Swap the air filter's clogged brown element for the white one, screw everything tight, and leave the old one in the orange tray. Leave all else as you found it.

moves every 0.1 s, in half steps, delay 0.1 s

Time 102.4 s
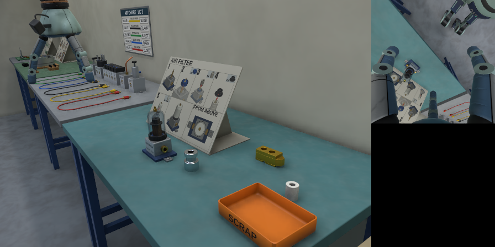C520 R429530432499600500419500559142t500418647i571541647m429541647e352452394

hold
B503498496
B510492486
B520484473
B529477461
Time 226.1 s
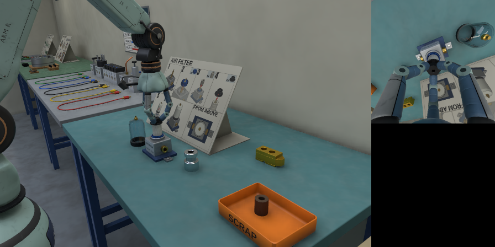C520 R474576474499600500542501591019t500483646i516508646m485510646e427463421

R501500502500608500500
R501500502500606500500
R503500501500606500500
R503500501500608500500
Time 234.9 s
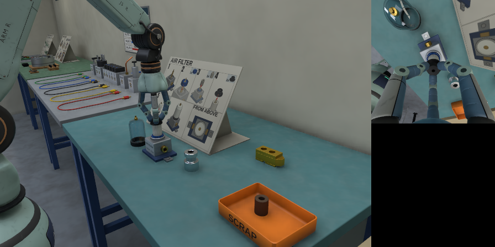C520 R474576474499600500590501457020t500483647i516509646m484509646e427463421

R502498499500538500500
R502498499500536500500
R503498501500534500500
R502498499499534498500
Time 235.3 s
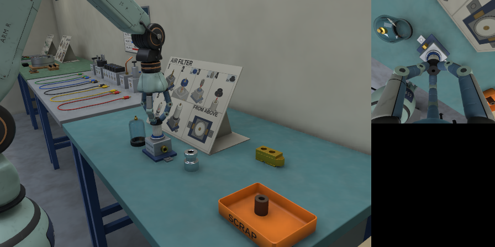C520 R474576474499600500575501434020t500483647i516509646m484509646e427463421

R502498499499536498500
R502498499500536500500
R502498499500534500500
R502498499500534500500
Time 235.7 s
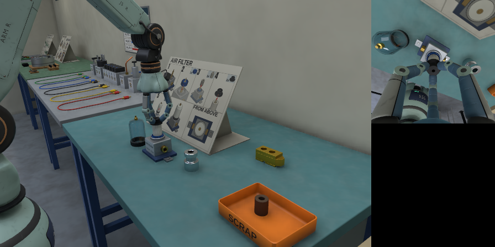C520 R474576474499600500552500415020t500483647i516509646m484509646e427463421

R502498499500536500500
R502498499500540500500
R502498499500564500500
R502498499500592500500
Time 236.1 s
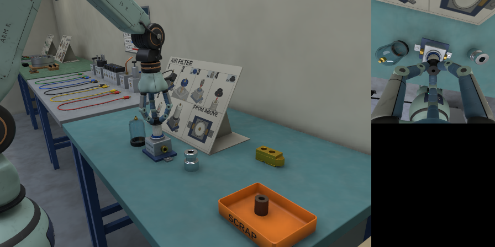C520 R474576474499600500523500403020t500483647i516509646m484509646e427463421

R502498499500604500500i482489490m518490490
R502498499500600500500
R500498500498562501500
R500498500498522501500
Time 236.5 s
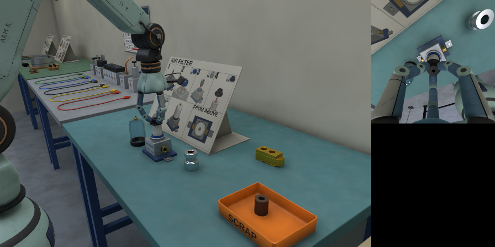C520 R474576474499600500453500412020t500483647i516509646m484509646e427463421

R499500498500504500500t500513493i484491491m515491491
Rt500511495i487492493m512492493
hold
R502498499t500509496i489494495m510494495
R502498499500496500500t500503499i496498499m504498499
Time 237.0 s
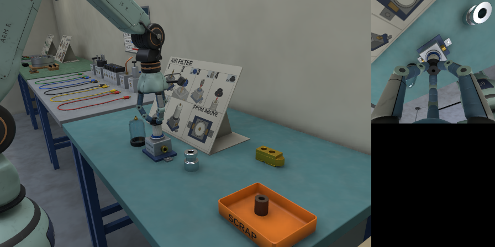C520 R474576474499600500449500414020t500483647i517509646m484509646e427463421

R500500500500492500500t500499500i501501500m499501500
R500500500500484500500t500497500i503501500m498501500
R500500500500470500500t500495499i504502499m496502499
R500500500500438500500t500492499i506503499m494504499
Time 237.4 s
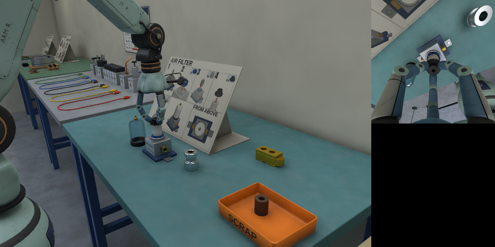C520 R474576474499600500455500411024t500481647i518510647m482510647e427463421

R499500498500408500500t500494500i504503500m494504500
R500500500500396500500m497502500
R500500500500394500500m500500501
R500500500500394500500
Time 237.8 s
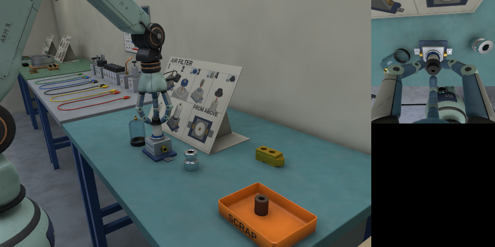C520 R474576474499600500505500400036t500474646i523512646m477513646e427463421

R500500500502394499500
R500500500502394499500
R500500500500392500500
R500500500500392500500
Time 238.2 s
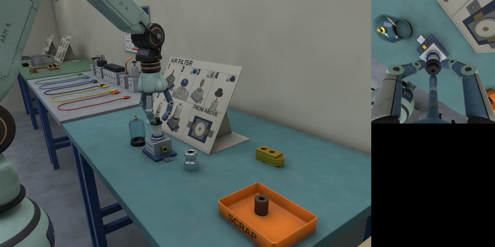C520 R474576474500600500582501443036t500474647i523513647m478513647e427463421

R500500500500392500500
R500500500500394500500
R500500500500394500500
R500500500500394500500
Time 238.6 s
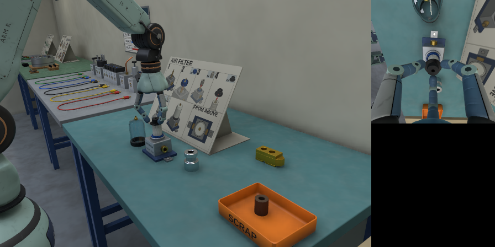C520 R474576474499600500599501512036t500474647i523513647m478513647e427463421

R500500500500394500500
R500500500500392500500
R500500500500392500500
R500500500500394500500
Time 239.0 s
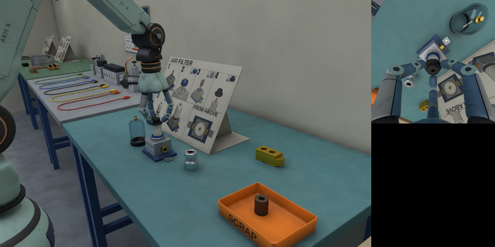C520 R474576474499600500551501586036t500474647i523513647m478513647e427463421

R500500500502392499500
R500500500502392499500
R500500500499394498500
R500500500499394498500
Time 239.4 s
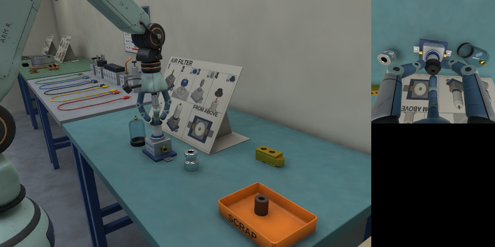C520 R474576474499600500472499596036t500474647i523513647m478513647e427463421

R500500500500392500500
R500500500500394500500
R500500500500394500500
R500500500500392500500
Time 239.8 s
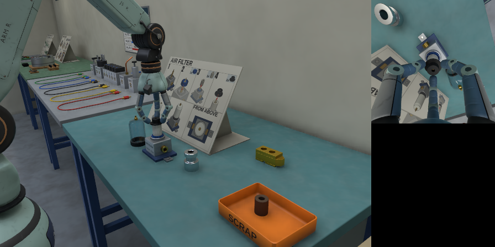C520 R474576474499600500411499546036t500474647i523513647m478513647e427463421

R500500500502394499500
R500500500502394499500
R500500500499402498500
R500500500499438498500
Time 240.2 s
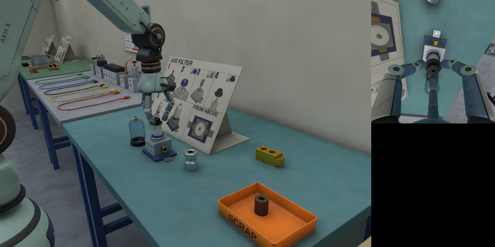C520 R474576474499600500406499466036t500474647i523513647m478513647e427463421

R500500500500478500500
hold
hold
R500500500500504500500t500505500i496498500m504497500
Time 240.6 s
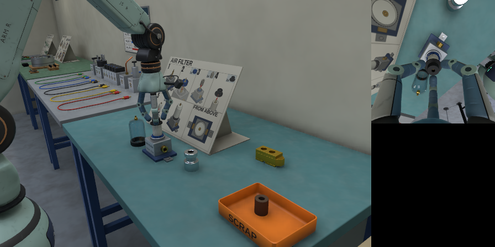C520 R474576474499600500419499441036t500474647i523513647m478513647e427463421

R500500500500508500500
R500500500500518500500t500505500i496498500m505497500
R500500500500532500500t500505500i496497500m505497500
R500500500500560500500t500505500i496497500m505497500
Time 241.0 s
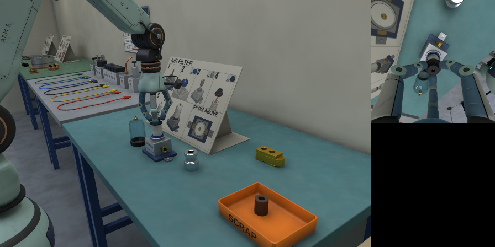C520 R474576474499600500416499445029t500478647i520512647m481511647e427463421

R500500500500588500500t500505500i496497500m505497500
R500500500500602500500t500502499i498500499m502498499
R500500500500602500500t500511495i486493493m514490492
R500500500500602500500t500521488i475487483m525484482
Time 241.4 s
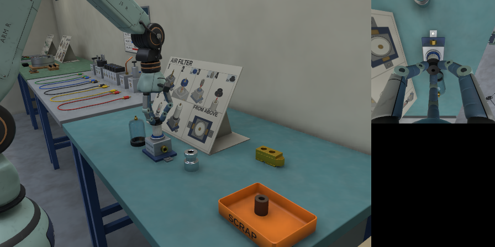C520 R474576474500600500400500504022t500481648i518509647m484510648e427463421

R500500500500604500500t500527483i468483476m531480474
R502500499501604502500t500526484i469483477m530480475
R500498500501604502500i470483478m529480476
R500498500500604500500t500525485
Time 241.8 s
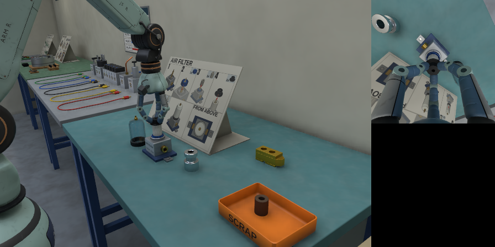C520 R474577474499600500432500574019t500483646i516509646m486510646e427463421

R500498500500604500500
R500498500501604502500
R500498500501600502500
R498498501500586500500
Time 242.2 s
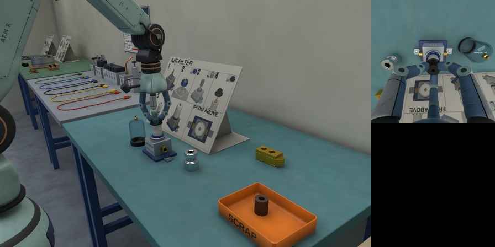C520 R475577474499600500505500600019t500483646i516509646m486510646e427463421

R498498501500572500500m528479476
R500498500500564500500
R500498500500562500500
R501498502500562500500t500520490i476487485m522482483
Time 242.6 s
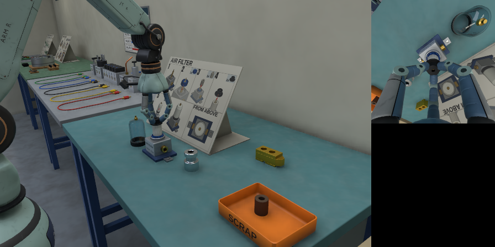C520 R474577474500600500560500580019t500483646i516509646m486510646e427463421

R501498502501562502500t500518491i479488487m520483485
R500498500501562502500t500519490i477487486m522482484
R500498500500562500500t500522487i475486483m525481481
R498498501500564500500
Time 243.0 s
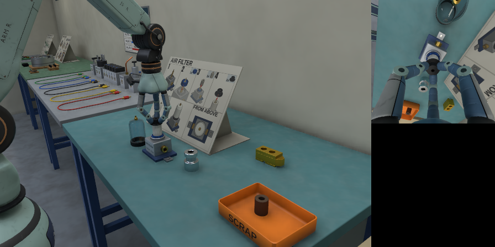C520 R475576474499600500590501544019t500482646i515509646m485509646e427463421

R498498501500560500500
R500498500500544500500t500523487i474484482m527481479
R500498500500528500500t500524486i473483480m528480478
R500498500500522500500
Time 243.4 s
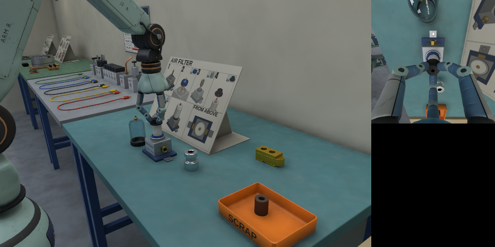C520 R474577474499600500600501503019t500482646i515509646m485509646e427463421

R500498500500520500500
R498498501500520500500
R499498503500520500500
R501498502500520500500t500526485i472483479m529479476
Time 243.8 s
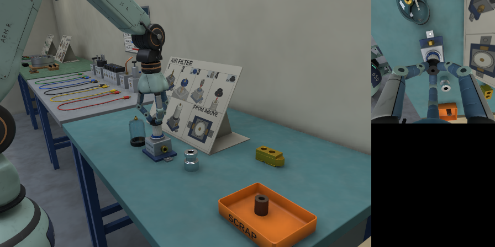C520 R474577474499600500599501489019t500482646i515509646m485509646e427463421

R500498500500520500500
R500498500500520500500
R500498500500522500500
R501498502500522500500
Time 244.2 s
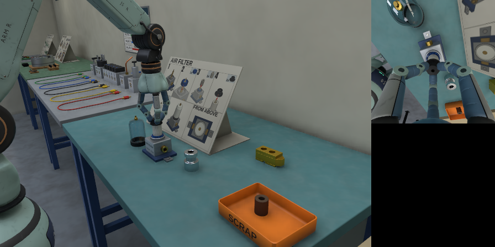C520 R474577474499600500596501472019t500482646i515509645m485509646e427463422

R501498502502520499500
R500498500502520499500
R500498500500520500500
R501498502500522500500
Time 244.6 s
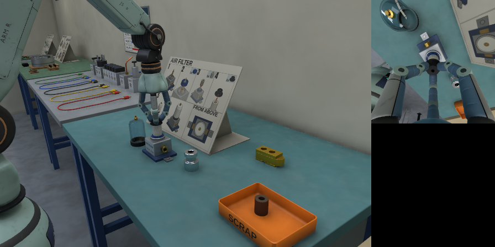C520 R474577474499600500591501458019t500482646i515509645m485509646e427463421

R501498502500522500500i473482479
R501498502500520500500
R501498502500520500500
R501498502500520500500
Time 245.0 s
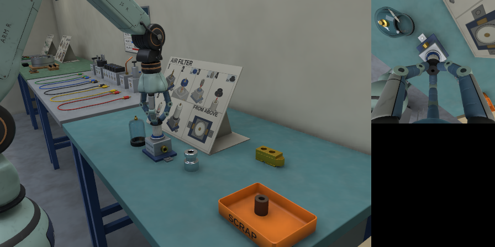C520 R474577474499600500582501443019t500482646i515509645m485509646e427463421

R501498502500520500500
R501498502500522500500
R501498502500522500500
R501498502500520500500
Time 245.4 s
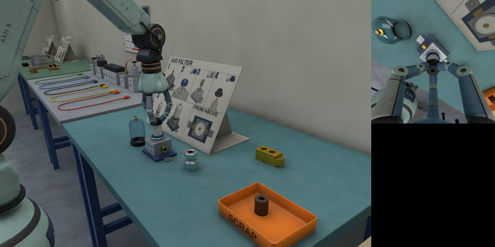C520 R474577474499600500572501430019t500482646i515509645m485509646e427463422

R501498502502520499500
R501498502502520499500
R501498502500520500500
R501498502500522500500i473482480m528478476
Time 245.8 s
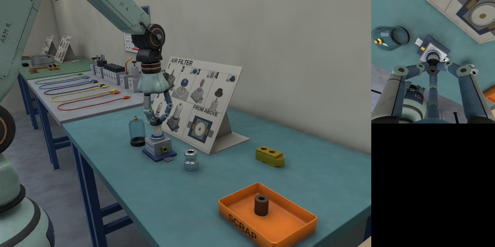C520 R474577474499600500560501420019t500482646i515509645m485509646e427463421

R501498502499522498500
R501498502499520498500
R501498502500524500500
R501498502500538500500
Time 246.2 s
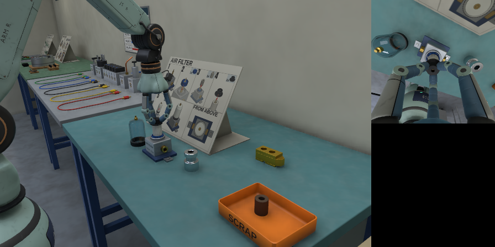C520 R474577474500600500547500411019t500482646i515508646m485509646e427463421

R501498502500552500500
R501498502500544500500
R501498502500530500500
R501498502500522500500
